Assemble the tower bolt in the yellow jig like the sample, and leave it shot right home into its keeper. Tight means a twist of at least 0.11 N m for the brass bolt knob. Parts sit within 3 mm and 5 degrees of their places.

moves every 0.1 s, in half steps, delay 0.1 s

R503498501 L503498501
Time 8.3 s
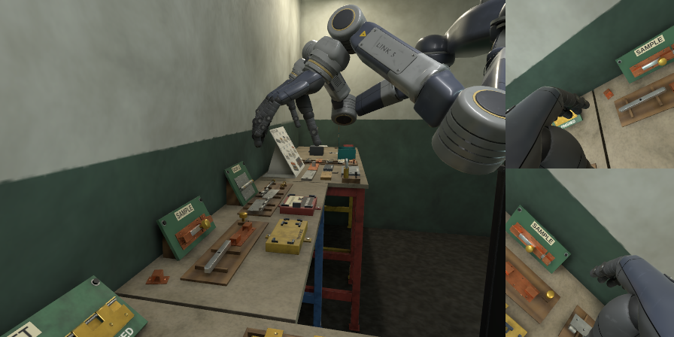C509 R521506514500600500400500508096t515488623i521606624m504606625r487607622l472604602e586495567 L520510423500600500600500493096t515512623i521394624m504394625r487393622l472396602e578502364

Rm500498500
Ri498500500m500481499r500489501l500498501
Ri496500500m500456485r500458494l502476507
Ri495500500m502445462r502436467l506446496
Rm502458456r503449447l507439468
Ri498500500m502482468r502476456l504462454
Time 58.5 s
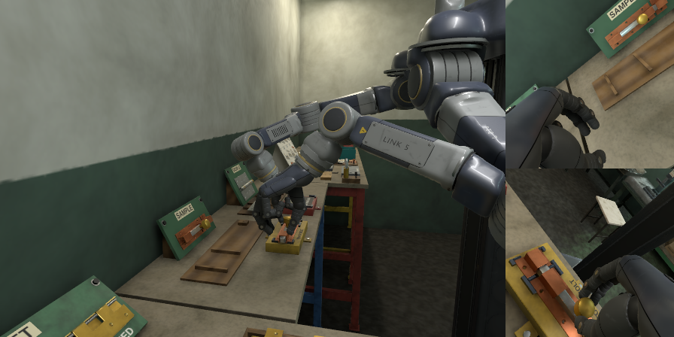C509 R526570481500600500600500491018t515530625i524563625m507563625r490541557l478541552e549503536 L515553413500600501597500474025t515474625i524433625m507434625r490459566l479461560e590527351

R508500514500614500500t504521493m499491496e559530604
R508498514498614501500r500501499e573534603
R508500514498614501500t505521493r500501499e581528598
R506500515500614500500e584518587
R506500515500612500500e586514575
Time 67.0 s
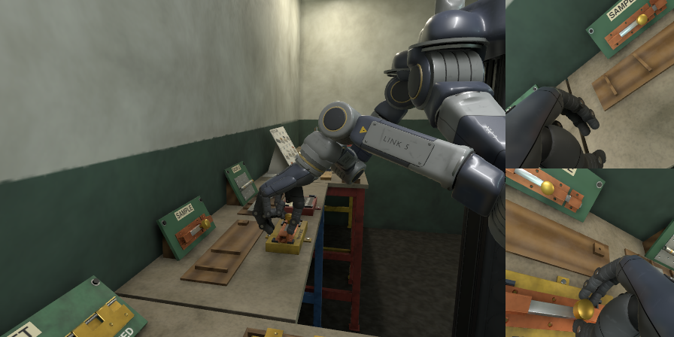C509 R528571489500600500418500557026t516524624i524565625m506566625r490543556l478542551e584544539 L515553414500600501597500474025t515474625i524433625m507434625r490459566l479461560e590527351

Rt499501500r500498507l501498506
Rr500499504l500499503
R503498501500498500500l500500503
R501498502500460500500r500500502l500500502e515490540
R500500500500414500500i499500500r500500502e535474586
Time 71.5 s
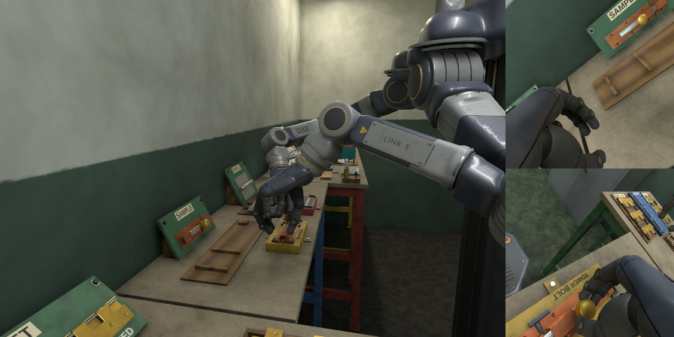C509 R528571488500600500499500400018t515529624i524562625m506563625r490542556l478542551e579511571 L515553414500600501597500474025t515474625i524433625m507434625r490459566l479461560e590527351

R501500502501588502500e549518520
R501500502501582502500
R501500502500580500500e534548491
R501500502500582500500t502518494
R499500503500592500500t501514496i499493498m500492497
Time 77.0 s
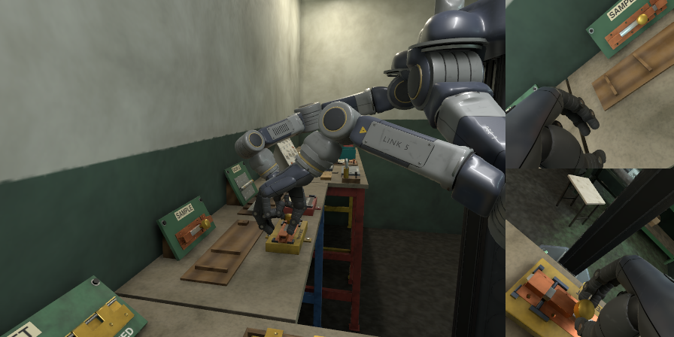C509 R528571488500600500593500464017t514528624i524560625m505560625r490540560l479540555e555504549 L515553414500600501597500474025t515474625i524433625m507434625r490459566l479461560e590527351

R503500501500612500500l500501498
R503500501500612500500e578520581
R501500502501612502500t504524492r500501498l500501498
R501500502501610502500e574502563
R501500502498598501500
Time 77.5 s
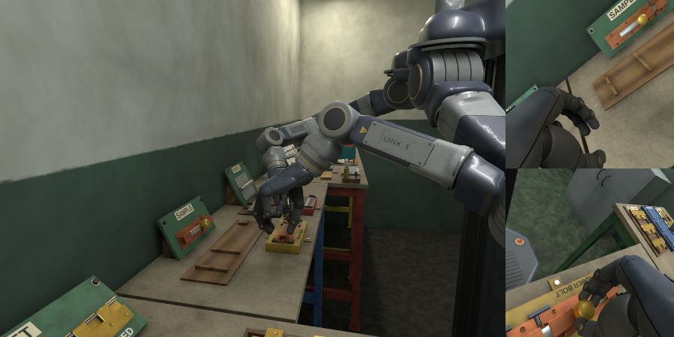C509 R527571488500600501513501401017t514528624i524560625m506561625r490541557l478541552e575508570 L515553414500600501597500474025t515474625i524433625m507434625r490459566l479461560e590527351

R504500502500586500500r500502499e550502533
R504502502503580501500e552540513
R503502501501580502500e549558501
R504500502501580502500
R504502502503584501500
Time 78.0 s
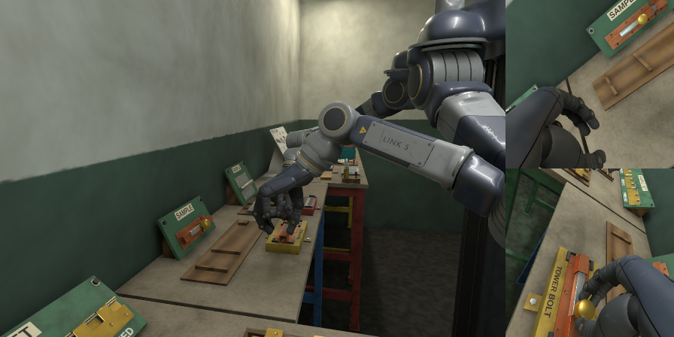C509 R527571488500600499437500422017t514528624i524560625m506561625r490543556l478542551e588517573 L515553414500600501597500474025t515474625i524433625m507434625r490459566l479461560e590527351

R501502502503594501500
R501500502503604501500
R501500502503610501500
R501500502502614499500
R502500503502614499500t505523492e457550388
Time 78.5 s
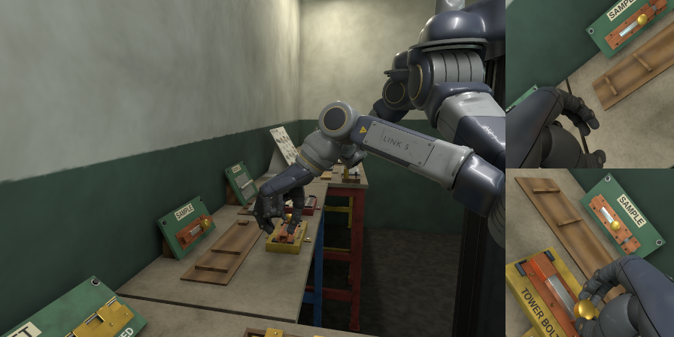C509 R527571488500600499400500505017t514528624i524561625m506561625r490543556l478542551e590541552 L515553414500600500597500474025t515474625i524433625m507434625r490459566l479461560e590527351

R505500504504596500500t503515496i499493497m500493497
R506500503504552500500t500503500i500499500m500499500
R504500502503516501500t499499500i500501500m500501500
R504500502t500498500i500503500m500503500
R504500502502500499500t500497500i500504500m500504500
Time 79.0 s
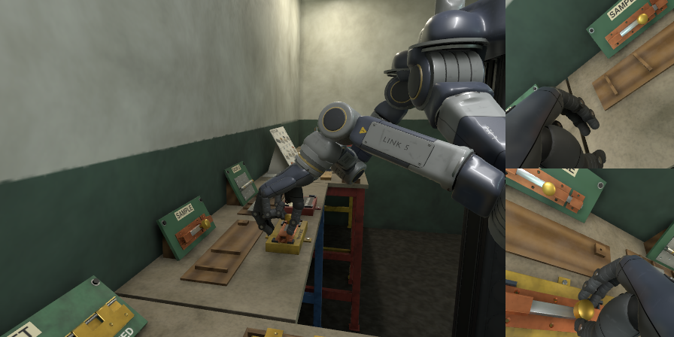C509 R527571489500600499418500557021t514526625i524562626m506562625r490543556l478542551e584545540 L515553413500600501597500474025t515474625i524433625m507434625r490459566l479461560e590527351

Rt500495500i500508500m500507500r500499501l500499501
Rt500496500i499506500r500499502l500500503
R503500501t501500500r500498506l500499503
Rr500499504l501497504
Rr500497504l501498505
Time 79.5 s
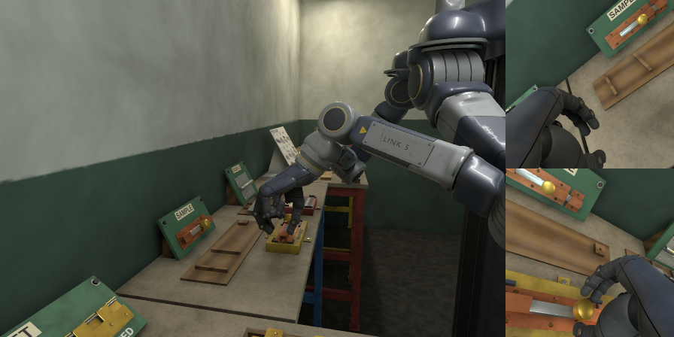C509 R527571489500600500418500557032t514523625i524570625m506569625r490541560l478541554e584545539 L515553414500600501597500474025t515474625i524433625m507434625r490459566l479461560e590527351

R501500502500482500500r500498503l500500503
R500500500500436500500r500499503l500501503e528484560
R500498500500400500500e541466597
R503498501500386500500r500500502e539446609
R504498500498386501500r500501502
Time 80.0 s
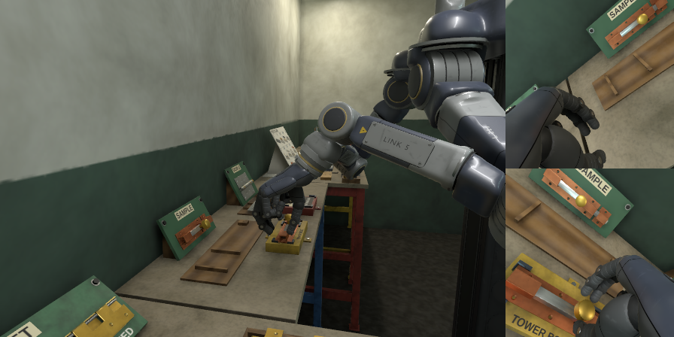C509 R527571489501600501400501508031t515524625i524570625m506569625r490539564l478540559e591538556 L515553414500600501597500474025t515474625i524433625m507434625r490459566l479461560e590527351

R504498500497390499500l501499501
R504500500497396499500e480396577
R502498499497408499500
R500496500498418501500
R502496499498420501500e465450507
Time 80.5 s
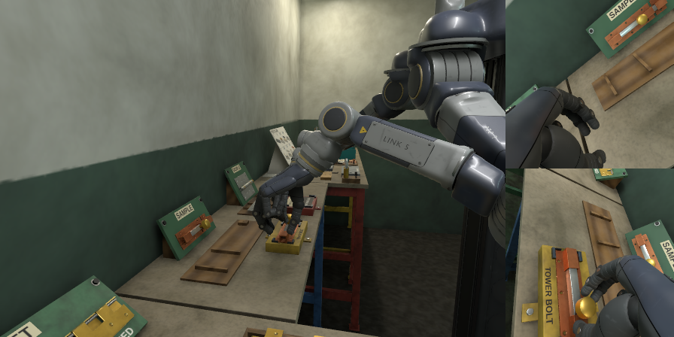C509 R528571489501600501436501423031t515524625i524570625m506569625r490540566l479539560e586513574 L515553414500600501597500474025t515474625i524433625m507434625r490459566l479461560e590527351

R502496499498418501500
R502496499497416499500
R502498499499412498500
R502500499500400500500
R503500498498388501500e418486437
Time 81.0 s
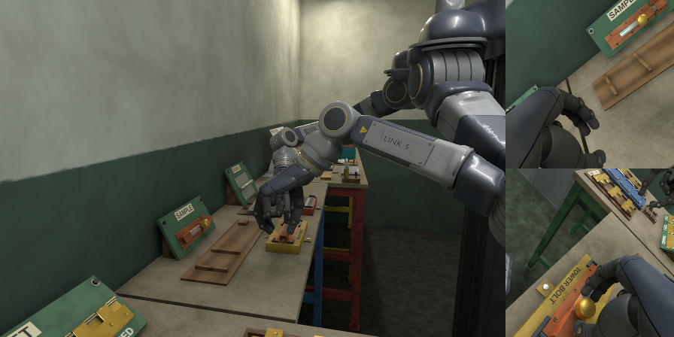C509 R528571489501600501512501401031t515524625i524570625m506569625r490540566l479539560e573511566 L515553414500600501597500474025t515474625i524433625m507434625r490459566l479461560e590527351

R504498500498384501500
R503498501500382500500e419474413
R503498501500382500500e424466408
R504498502500384500500
R502500503501384502500e453474416
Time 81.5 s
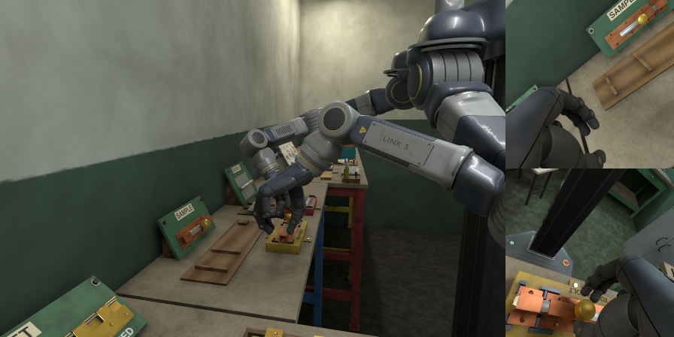C509 R528571488500600500594500465031t515524625i524570625m506569625r490540566l479539560e552504544 L515553414500600501597500474025t515474625i524433625m507434625r490459566l479461560e590527351

R502500503501384502500t500506500i500495500m500495500e462470425
R502500503501384502500
R502500503500402500500t500506500i500495500m500495500e481474456
R504500502502448499500t500500499i500494500m500495500
Ri500495500m500495500
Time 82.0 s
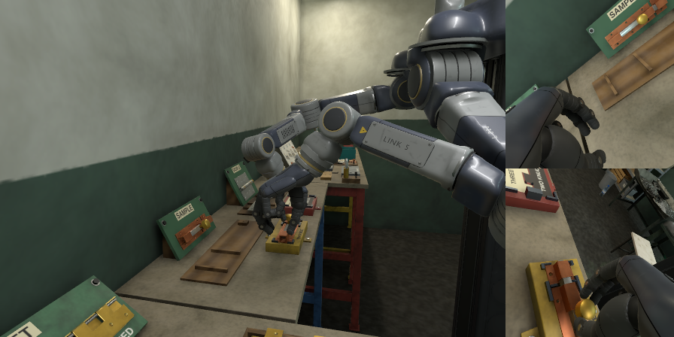C509 R528571489500600500581500559022t516527625i524564626m506564626r490540566l479539560e546497530 L515553413500600501597500474025t515474625i524433625m507434625r490459566l479461560e590527351

R504500502500498500500i500494500m500500499
Rt500504499i500498499m500498499
Rt501514497i499496498m500495498r500500498l500501498
R502498499500506500500t501518496i499494498m500492498r500500497l500500497
R503498501500516500500t501518496i499493498m500493497l501500497
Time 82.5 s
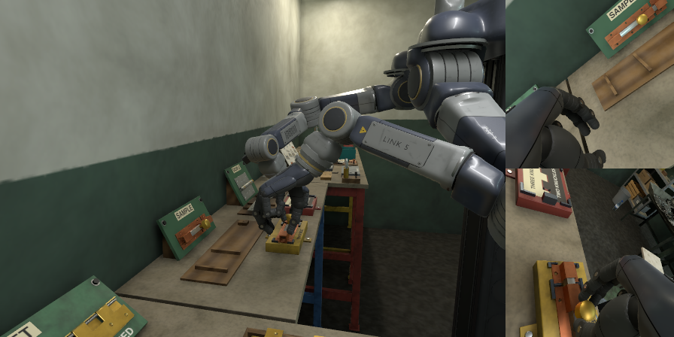C509 R528571489500600500580499561019t516527624i524561625m506562625r490540565l479539559e546497530 L515553414500600501597500474025t515474625i524433625m507434625r490459566l479461560e590527351

R503500501498538501500t501517495i499492497m499491496r500500497l501500497
R503500501499574503500t501517495r500500497e515520533
R503500501500602500500t502518495i498492497m499490496l500500498e521522548
R503500501500612500500t502518494r499500497l500500498
R503500501500612500500t502520494i498491497m500490496l500500498e540528576
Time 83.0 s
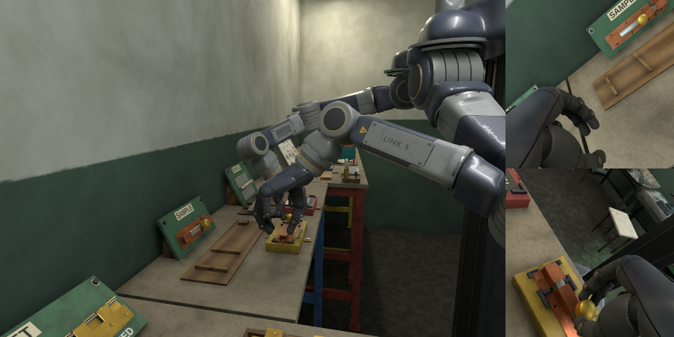C509 R528571489500600500600500502018t515528624i524560625m506562625r491540561l479539555e551503540 L515553414500600501597500474025t515474625i524433625m507434625r490459566l479461560e590527351

R503502501500612500500t502522493i498490497m500489495r500501497l500501498
R503502501500612500500t502524492i498489496m500488495l500501498e564530585
R501502502501614502500r500501498
R501502502501614502500r499501498l500501499e582524579
R499502503501612502500l500501499
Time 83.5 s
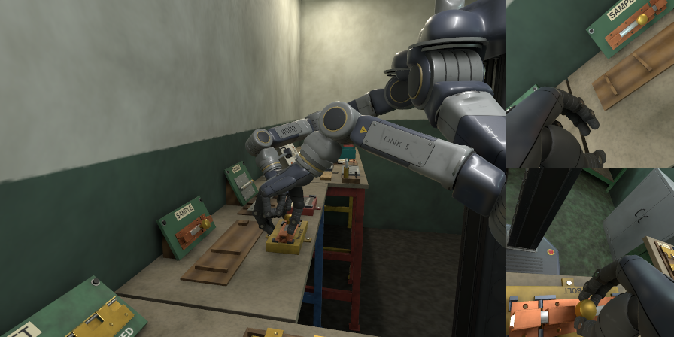C509 R528571488500600501549500413017t515529624i524560625m506562625r490541557l479540552e568510563 L515553414500600501597500474025t515474625i524433625m507434625r490459566l479461560e590527351

R499502503500608500500e577508559
R499502503498598501500r500502499l500501499
R502504503501590502500e555512530
R502504503503586501500e549532513
R502504503503582501500
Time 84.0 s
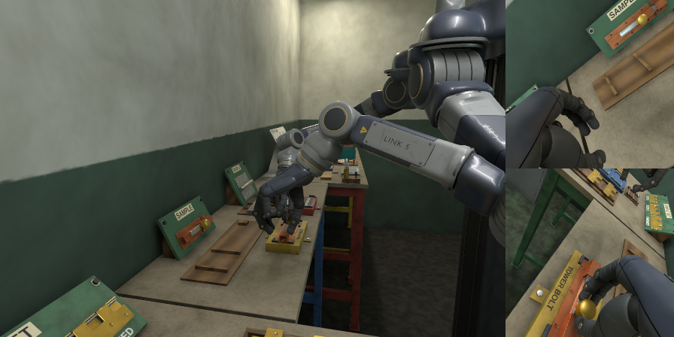C509 R528571488500600500458500409017t515529624i524560625m506562625r490543556l478542551e585514573 L515553414500600501597500474025t515474625i524433625m507434625r490459566l479461560e590527351

R502504503501580502500
R502504503500580500500
R500504504502578499500
R499504505503574501500t507523493m499486494
R500504507503570501500
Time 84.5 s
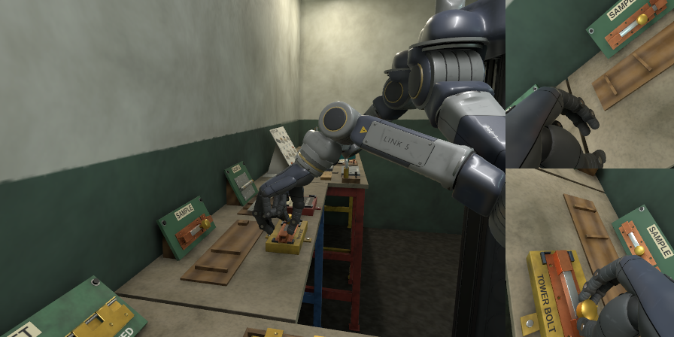C509 R528571488500600499408500461017t511529624i524559625m506563625r490543556l478542551e593532564 L515553414500600501597500474025t515474625i524433625m507434625r490459566l479461560e590527351

R500504507504564500500t510523492i498491497m499485493
R500504507503558498500e485538446
R502504508502556499500t512523492
R502502508504552500500
R502502508504534500500t517523492
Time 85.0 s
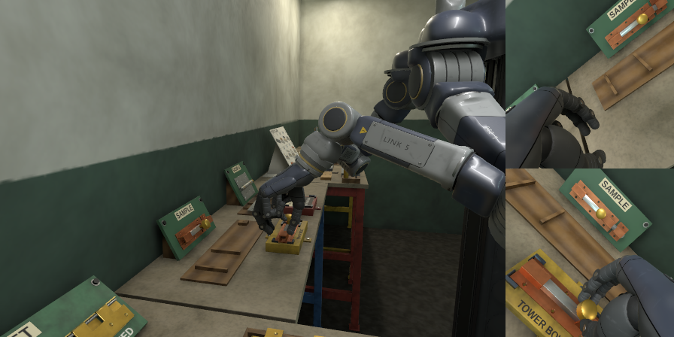C509 R527571488500600499401500516016t508530623i524559625m506562625r490543556l478542551e591543550 L515553413500600501597500474025t515474625i524433625m507434625r490459566l479461560e590527351

hold
R503502505502504499500t517523492i497489496
R503502501i497487495m500491496
Rt511519494i497488496m500494497
R502502499500490500500t504507499i499495499m500498499
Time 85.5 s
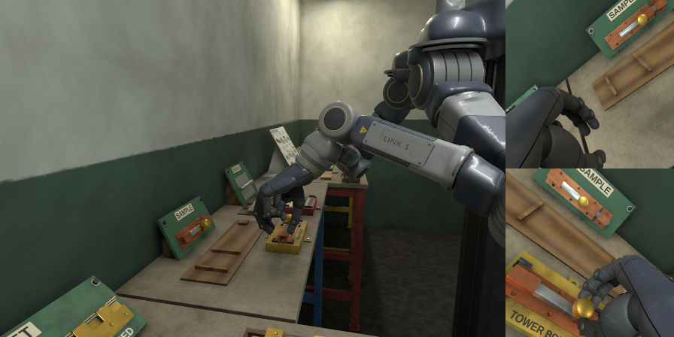C509 R527571489500600500403500525015t512530624i525562626m506558623r490543556l478542551e591544548 L515553414500600501597500474025t515474625i524433625m507434625r490459566l479461560e590527351

R502500499500478500500t500499500i500501500m500501500
R503500498500474500500t500498500i500502500m500502500e502484527
R503498498500474500500t500497499i500503499m500504500
R502498499500482500500t499496499i500504499m500505500
Rt501493500i499509500m500511501r500499502l500499501
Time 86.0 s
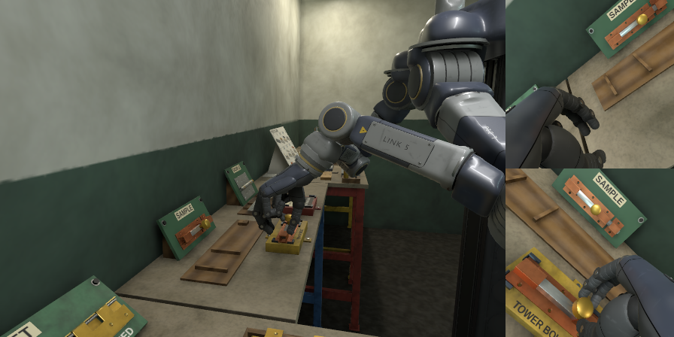C509 R527571489500600500400500506021t512526624i525565625m506561623r490543556l478542551e592540554 L515553414500600501597500474025t515474625i524433625m507434625r490459566l479461560e590527351

Rt502496501i499507500r500498506l501498505
Rt503498501m500507501r500499505l500498504
Rr500499503l501498506
Rr500498504
Rt501500500l501499504
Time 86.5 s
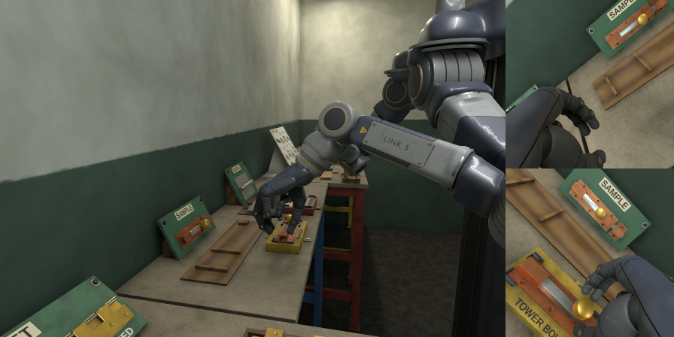C509 R527571489500600500400500505035t514522624i524572625m506571625r490541561l478539556e592540554 L515553414500600501597500474025t515474625i524433625m507434625r490459566l479461560e590527351

Rr500499503
R502498499r500500502
R501498497
Rr500501501
R502500499r500501501
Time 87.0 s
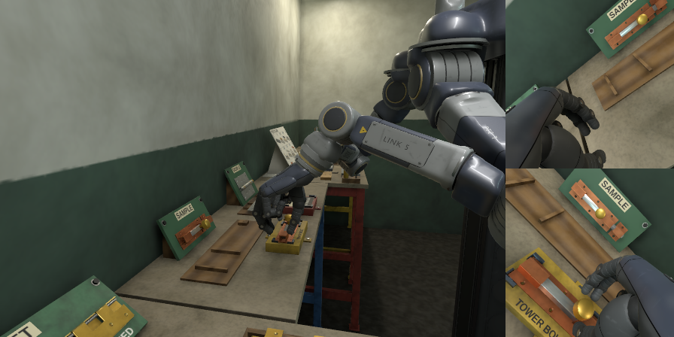C509 R527571488500600500400500505035t515522624i524572625m506571625r490539565l479539559e592540554 L515553414500600501597500474025t515474625i524433625m507434625r490459566l479461560e590527351

Rt500503500i500498500m500498500
Rt500505500i500496500m500496500
R503498501
Rt500504500i500496500m500496500
Rt500504500i500496500m500496500
